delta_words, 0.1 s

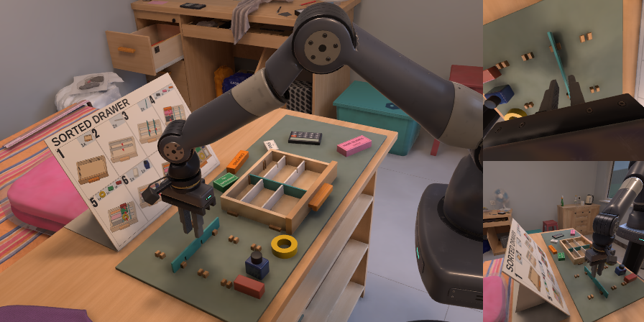R -153 671 796, 0 100 0, -84 0 54, 20. Base. Camera 741, -4 53 85, 100 7 0

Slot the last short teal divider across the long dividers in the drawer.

R down 5 B500500500
